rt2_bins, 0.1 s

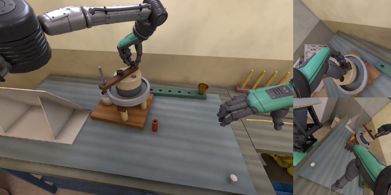R 383 -244 216, 0 0 -100, -1 100 0, 96, tips 15 -27 114, 21 120 115, 4 120 116, -13 121 113, -28 117 92. L 616 144 268, 0 0 -100, -34 -94 0, 19, tips 15 -28 124, 24 -62 126, 6 -61 125, -10 -43 56, -22 -42 51. Base. Head 8 38. Camera 124 12 539, 72 11 -68, 14 -99 -1

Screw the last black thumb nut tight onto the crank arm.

0 128 128 128 128 128 128 0 128 128 128 128 128 128 128 128 128 128 128 128 128 128 128 128 128 128 128 128 128 244 128 128 128 128 127 128 127 129 127 128 128 128 128 128 128 128 128 128 128 128
